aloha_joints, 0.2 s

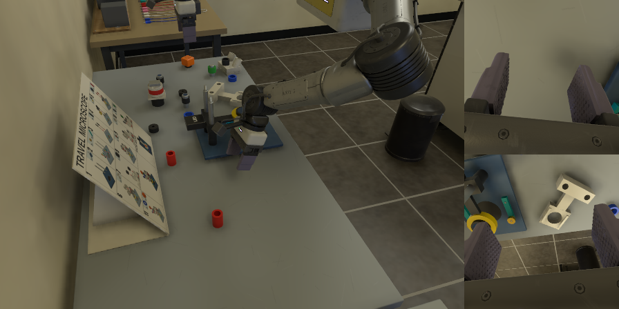R joints 80 29 -80 106 83 -97 76, 489 -83 296, 0 0 -100, 0 -100 0, 94. L joints 81 63 -120 117 42 -55 82, 439 337 97, 34 6 -94, 12 -99 -2, 61. Torso joints 389. Base. Camera 645 1016 694, -21 -74 -64, -96 27 -1
[1.406, 1.097, -2.098, 2.048, 0.729, -0.957, 1.439, 0.65, 1.397, 0.507, -1.399, 1.847, 1.447, -1.694, 1.320, 1.00, 0.389, 0.000, 0.000, 0.000]

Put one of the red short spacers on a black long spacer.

[1.356, 1.152, -2.091, 1.941, 0.630, -0.829, 1.432, 0.65, 1.397, 0.507, -1.399, 1.847, 1.447, -1.695, 1.320, 1.00, 0.389, 0.000, 0.000, 0.000]
